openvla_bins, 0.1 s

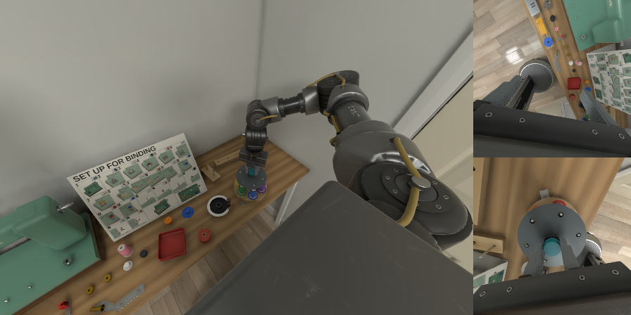R 68 61 781, 0 68 73, 93 26 -25, 29. L -425 179 193, 0 68 73, -1 -73 68, 110. Base. Camera 745, 0 -68 -73

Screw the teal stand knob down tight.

128 128 128 128 155 157 40 128 128 128 128 128 128 255 128 128 128
